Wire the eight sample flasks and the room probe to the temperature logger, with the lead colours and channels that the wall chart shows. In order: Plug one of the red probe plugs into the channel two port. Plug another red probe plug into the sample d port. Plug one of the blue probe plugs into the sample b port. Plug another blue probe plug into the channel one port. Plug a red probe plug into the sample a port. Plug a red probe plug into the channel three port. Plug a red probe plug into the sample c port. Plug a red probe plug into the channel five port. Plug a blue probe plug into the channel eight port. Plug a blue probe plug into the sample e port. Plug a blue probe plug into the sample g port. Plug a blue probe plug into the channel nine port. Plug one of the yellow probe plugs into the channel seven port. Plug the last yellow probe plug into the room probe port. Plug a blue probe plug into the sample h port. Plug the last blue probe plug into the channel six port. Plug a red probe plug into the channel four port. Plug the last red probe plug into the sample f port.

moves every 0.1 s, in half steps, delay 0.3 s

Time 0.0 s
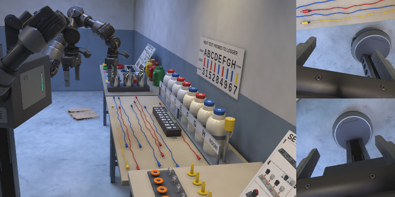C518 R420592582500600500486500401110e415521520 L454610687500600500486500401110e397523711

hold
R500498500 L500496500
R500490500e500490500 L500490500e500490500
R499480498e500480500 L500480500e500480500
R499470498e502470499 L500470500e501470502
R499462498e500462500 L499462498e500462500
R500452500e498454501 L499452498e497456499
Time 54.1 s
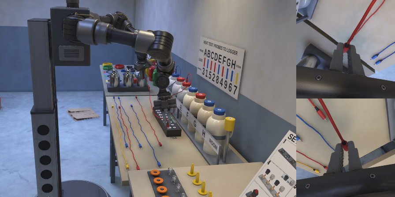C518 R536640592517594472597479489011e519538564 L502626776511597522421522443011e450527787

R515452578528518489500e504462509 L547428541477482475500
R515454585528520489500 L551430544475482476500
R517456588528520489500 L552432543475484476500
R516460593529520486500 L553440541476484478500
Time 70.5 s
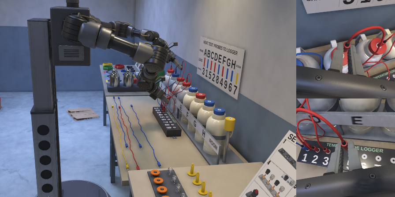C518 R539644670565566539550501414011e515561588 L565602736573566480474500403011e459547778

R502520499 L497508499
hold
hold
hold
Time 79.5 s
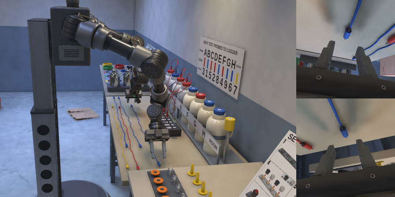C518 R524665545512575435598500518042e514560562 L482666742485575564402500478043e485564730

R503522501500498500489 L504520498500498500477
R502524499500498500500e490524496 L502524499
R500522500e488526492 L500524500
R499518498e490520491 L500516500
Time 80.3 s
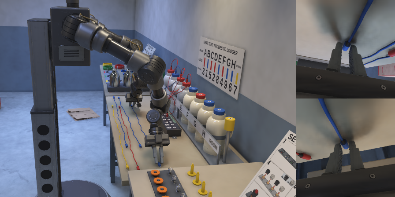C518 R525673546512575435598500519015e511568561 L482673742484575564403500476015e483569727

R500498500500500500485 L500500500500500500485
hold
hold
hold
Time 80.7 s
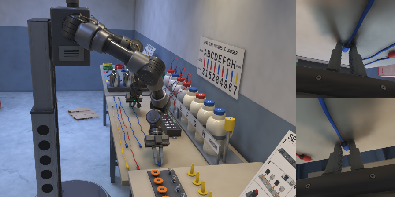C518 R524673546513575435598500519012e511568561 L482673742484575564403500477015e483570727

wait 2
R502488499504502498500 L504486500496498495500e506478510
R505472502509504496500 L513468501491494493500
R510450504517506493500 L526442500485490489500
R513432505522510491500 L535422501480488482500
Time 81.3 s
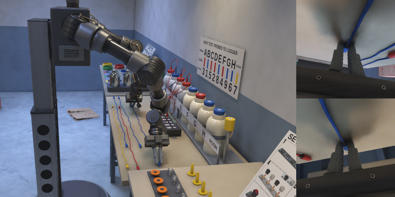C518 R524673546512575436598500519011e511567560 L482673742485576564403500476011e484568727

R516420508524512490500 L543410500478486479500
R518414512526512489500 L547404498476484479500
R519414516526514489500 L550402497475484480500e485398573
R522416517526514489500e484426435 L552402494476484479500
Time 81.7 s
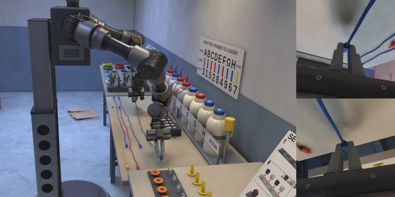C518 R527661547514582445599492513011e512553547 L488660742489584553405507469011e485551742

R522420521526512489500 L553406491476484479500
R523422525526512489500 L556404490476484479500
R524424527527514491500 L560406488476484479500
R528424532526514489500 L564406487478484479500
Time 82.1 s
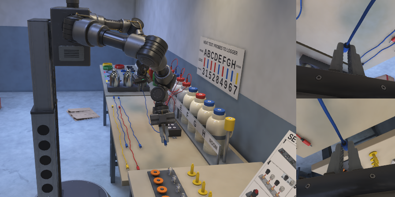C518 R532643550517590460598482501011e508538533 L499639741498593537411515456011e481531756

R530426535526514489500 L564408482478484479500
R529428540526514489500 L567410479478484479500
R530434546527514491500e487464484 L568414476479484480500e481454512
R529438551527516491500 L571416473479484480500e487460505
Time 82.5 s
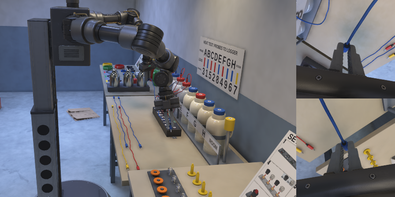C518 R537626557521595476596476488011e503528524 L512619738509597521420520443011e474518764

R532440558526516489500 L575418467478484479500e493466499
R533446564526516489500 L575424463480484478500
R534454573528516489500 L578428457480484478500
R535460581530516488500 L581432450478482477500
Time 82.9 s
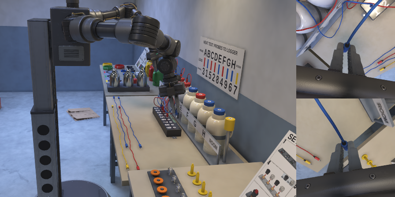C518 R543612566526596492592473472011e501522522 L527600732522597508431521431011e471510766

R533470590530516490500 L582442442478482477500
R531482597532518489500 L581452434479482476500
R530494604532518489500e521518530 L578464427480484478500
R527506608532516489500e523524536 L573476420480484478500e531512459
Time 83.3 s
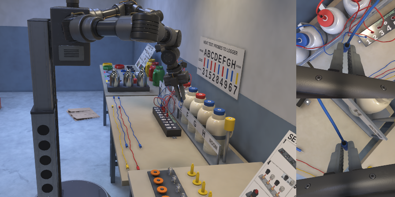C518 R551603582534594508585473455011e503521525 L544585723537593496443519420011e473507762

R521518608532516489500e524538538 L565492417480484478500e531520459
R514530607532516489500e522552538 L556504416480484478500e530532462
R508540605532514489500e518562538 L546514416481486480500e528540463
R505546602532514489500e515570537 L539524417481488480500e528544463
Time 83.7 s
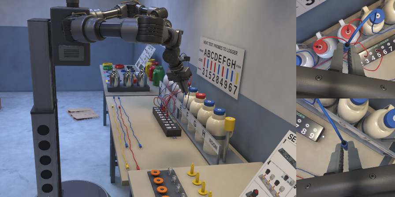C518 R557602605543587524577479439011e509526533 L560578707552585489457515411011e480509753

R500554600533514491500e509580537 L532534415481488480500e525550462
R493560594531512492500e503590538 L525540418482488482500
R480564573527508493500e494586526 L519544431483490485500
R465564551521506494500e486580512 L516546448487492490500
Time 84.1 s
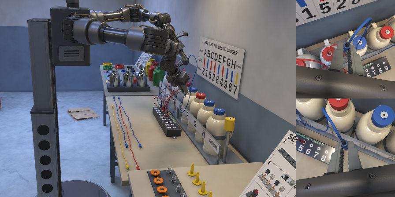C518 R559611627552577538568490427011e513540542 L570582689565574483468507406011e486518745

R444564523513504495500e480570498 L516546470493496492500
R435566501506502498500e477562490 L515544489
R447576492e475558493 L511544500
R472584494e478556505 L507544501
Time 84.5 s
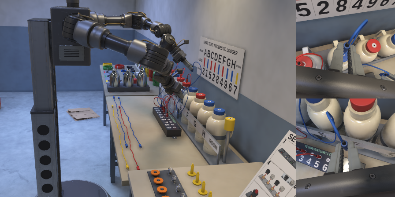C518 R554624641558567547563500422011e511556546 L575591676572566481475499403011e489529738

R493590499e481556517 L505546502
R504590500e484552524 L501546502
R507568501e488540522 L500532500
R504544500e492526516 L498522501
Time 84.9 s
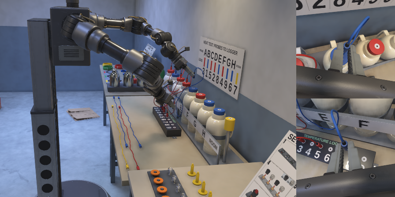C518 R545641640558566548563501422011e506569547 L577600675573565480475499403011e490535736

R502520499e497512508 L498508501
R500506500e499504503
hold
hold
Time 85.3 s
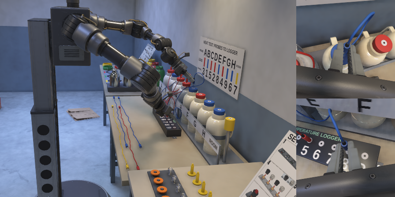C518 R546654641558566548563501422011e504574550 L577607675573565480475499403011e490539736

L500508500
L500514500
L495512498
L491506495
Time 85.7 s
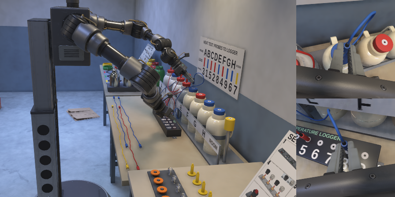C518 R546654641558566548563501422011e504575551 L577607675573565480475499403011e489539736

L485504489
L481502484
L478500483
L481500484
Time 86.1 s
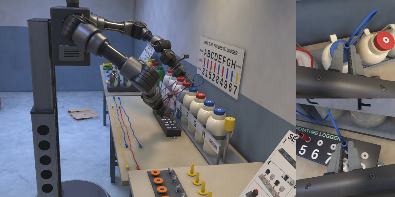C518 R546654641558566548563501422011e504574550 L575610674573565480475499403011e489540736

L485500489
hold
L506498504
L515496511
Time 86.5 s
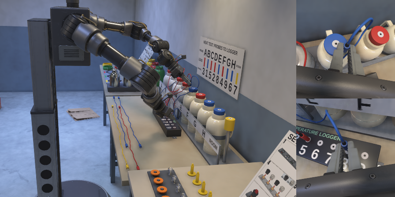C518 R546654641558566548563501422011e504574550 L571610671573565480475499403011e489541736

L519494516
L523494519
L519494516e502488499
L513494512e502488499
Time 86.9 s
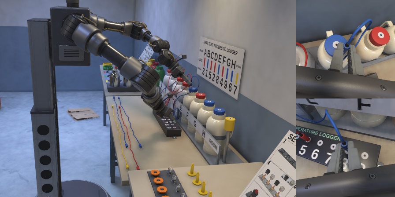C518 R546654641558566548563501422011e504574550 L574609673573565480475499403011e489541736

L507496506e500498500
Le500500500
hold
hold
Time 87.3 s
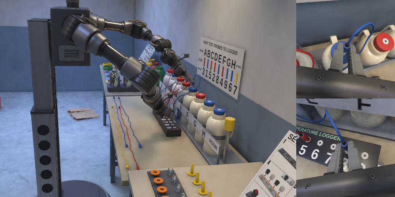C518 R546654641558566548563501422011e504575550 L577608675573565480475499403011e489539736

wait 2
R500506500
R501512502 L498502501
R501512502501500497500 L498506501
R500510500 L500508500
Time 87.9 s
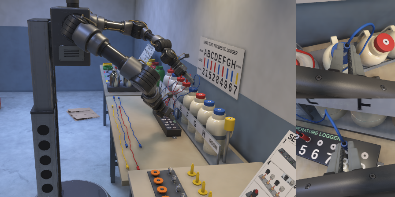C518 R546654641558566548563501422011e504575551 L577608675573565480475499403011e489539736

R500510500500500500500 L500510500
R500510500 L500510500
R498512501 L500512500
R498514501 L500512500
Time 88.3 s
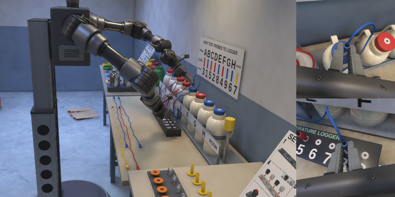C518 R547657641559565548563501422011e503577552 L577610675573565480475499403011e489540736

L498512501
R500508500 L498510501499500503500
hold
hold
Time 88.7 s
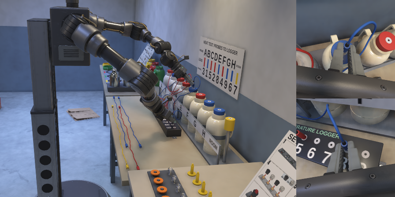C518 R546658641559565548563501422011e503578552 L577611675574565480475499403011e489542735

R500510500 L498514501
R502516499e502504510 L498524501
R502522499 L500530500
R503528501 L500534500
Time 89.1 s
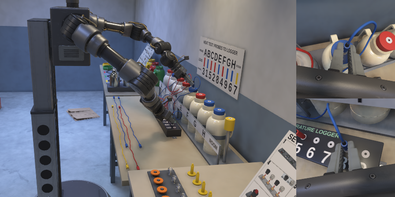C518 R546659641559565548563501422011e502578552 L577612675574565480475498403011e489542736

R503530501 L500536500
R503524501 L500534500
R500526500
R502524499 L500530500
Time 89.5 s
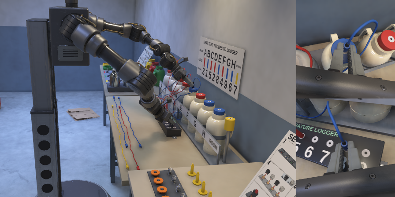C518 R546660641560564548562501422011e502579554 L577614675575563480475499403011e489545735

R502516499 L500520500
R502508499 L500510500
R500502500 L498504501
R500500500 L498498501
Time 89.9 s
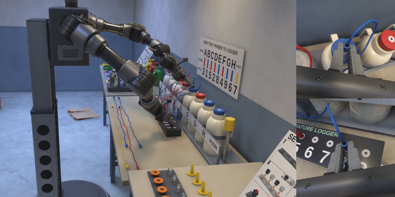C518 R546660641560564548562501422011e502579553 L577614675575563480475499403011e489545735

hold
R500502500 L498500501
hold
hold
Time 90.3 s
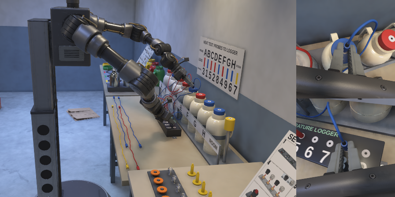C518 R547660641559565548563501422011e502579553 L577614675573565480475498403011e489544735

R500502500500500500512 L498500501500500500512
hold
hold
hold
hold
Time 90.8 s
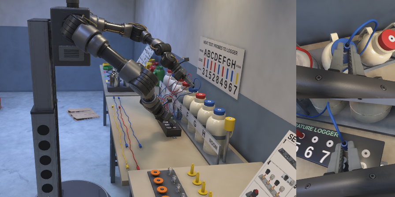C518 R547660641559565548563501422011e502579553 L577614675573565480475498403011e489544735

hold
R497496497 L496496502
R490488491 L490490502
R476474479 L479480506e497478519
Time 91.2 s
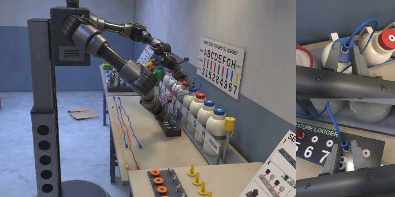C518 R547661641559565548563501422023e502579553 L577614676573565480475498403023e489544735

R461458468e499472455 L463468509
R452446461 L453460513
R448442458 L448456515501500502500
R448442458496496502500 L443462519504500505500
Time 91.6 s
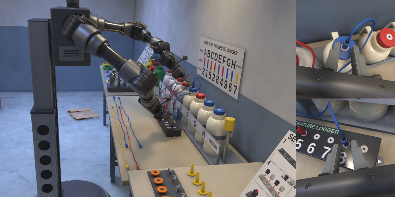C518 R542656637559565548563501422023e502576547 L573610677573565480475498403023e488540740

R450442462491492504500 L436472528508500510500
R453448465484486504500e506444461 L425486539516502517500e487454527
R457456468481482506500e514436475 L416500554521504524500e489450522
R459464469477480507520e519434488 L409512563524506527520e486456523
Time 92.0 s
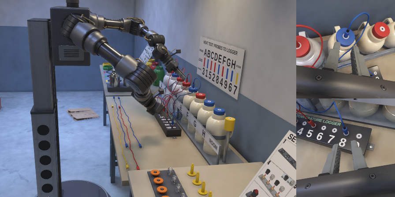C518 R531643628557567547565499424023e500568534 L560602681571568482475500403023e485533748

R462474470476482510500e523438499 L408520570523508530500e482466529
R466482469476484510500e525442509 L409524574523512530500e481474534
R467490468476486510500e527446519 L412528575522514528500e478482537
R470496469474486511500 L414530574521514526500e474486537
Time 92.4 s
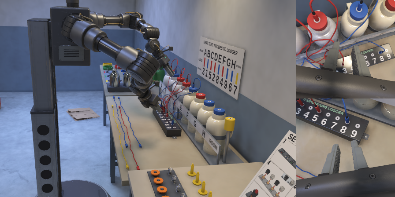C518 R522635622547577544574492434038e503555531 L542603693557581491470511405040e482524754

R473502470474486511500 L414534574520514527500e472490537
R474506469474488511500 L416536575519516525500
R474510469475488512500 L420538578519518525500
R475512471475488512500 L420542578519518525500
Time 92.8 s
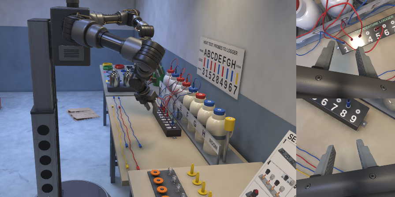C518 R515633615538586534582487444043e508545535 L524609709541591498458518411043e476521763

R477516470474488511500 L421542576519518525500
R480518472474488511500 L423542577520518522500e475506528
R480520472474488511500 L425544576520518522500
R480522472472488511500 L427544575520518522500
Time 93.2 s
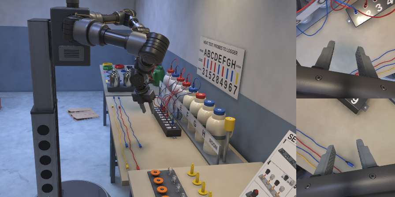C518 R510636609528594522587484454043e513540543 L507617725525596507443521421043e469523771

R482524471472488511500 L427546575518518523500
R485526474472488511500e510516546 L430550576518518523500
R483530475470486512500e508528546 L430552578520518522500
R485532474469486513500 L433552575522518521500
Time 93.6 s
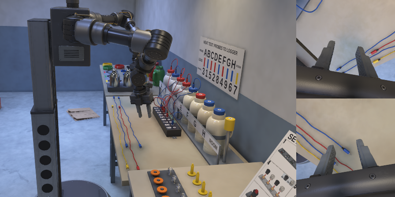C518 R506640603519598505592484465043e517538553 L492627741512598518429521432043e464527776

R487534473468486511500 L435554572522518521500
R488534475468486511500 L436556571522516521500
R489536479466484512500e506520582 L440556570520516522500e500538496
R492536480466484512500e501524586 L447554565520516522500
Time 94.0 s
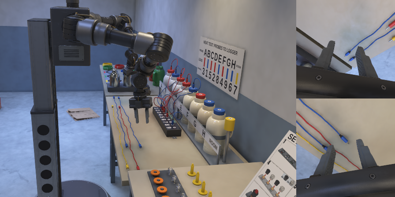C518 R503647597511598485597486478043e518544564 L477638757499595532418518446043e461534779

R494536481467484509500e494534580 L451554559519514520500
R497536482467484509500e488542576 L455554553518512518500
R497536482467484509500 L460552549518512518500
R500536485466486507500 L466550544518512518500
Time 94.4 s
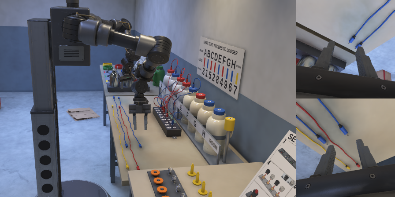C518 R501655593506593462599491493043e518550581 L465650772489588546410511458043e461543778

R502536488468484507500 L469550541518510518500e501566476
R501528493474486506500 L474540532514506514500e493558483
R500518496482492503500 L480526521510504509500
R500510496488496503500 L491514510506502504500
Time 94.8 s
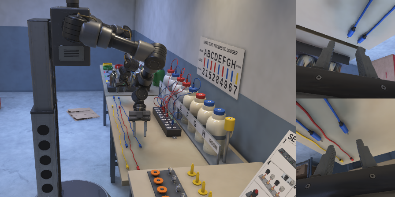C518 R501663590506581442600497506043e514560596 L458662782482579558406503466043e462556773

L497504503
hold
hold
hold
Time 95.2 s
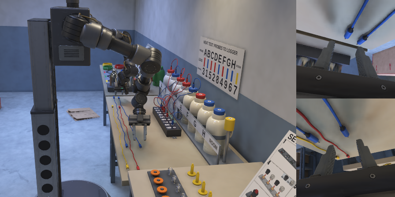C518 R501665589506575435599501510043e510565602 L455665785479576562405501468043e462561771

R501506502499498498476 L499506498500504500474
R503512501499496498500 L501512497500508500500
R502518499500494500500 L500518496500510500500
R502522499500494500477 L501522497500508500477e490522497
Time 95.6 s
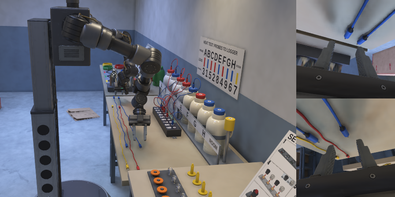C518 R501666589507575435599500511043e510565603 L455666785480576562405501469043e462561771

R500524500 L501524497e487526499
R500522500 L498524501500502500500e487524499
R500516500 L500518500e489516500
R500512500 L500510500e490512502
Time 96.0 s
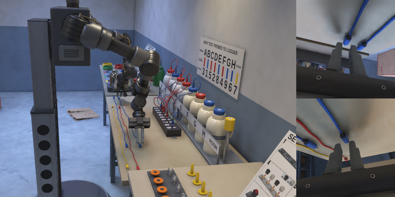C518 R502670589509575435599500514015e508569604 L455670784483575563403500474015e460566770

Le493506503
hold
hold
R500500500502500499485 L500500500500500500485
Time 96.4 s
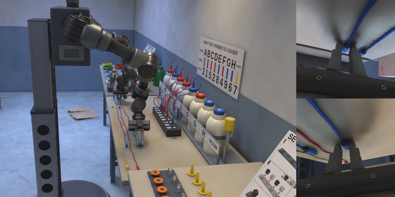C518 R501673589509575435599500514015e507571604 L455673784483575564403500474015e458568770

hold
hold
hold
hold
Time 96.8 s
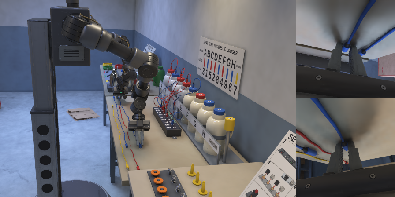C518 R501673589510576435599500514011e507571604 L455673784483575563403500474015e458568770

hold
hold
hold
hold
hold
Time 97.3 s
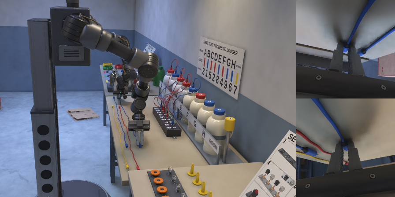C518 R502673589510576435599499514011e507571604 L455673784483575564403500474011e458568770

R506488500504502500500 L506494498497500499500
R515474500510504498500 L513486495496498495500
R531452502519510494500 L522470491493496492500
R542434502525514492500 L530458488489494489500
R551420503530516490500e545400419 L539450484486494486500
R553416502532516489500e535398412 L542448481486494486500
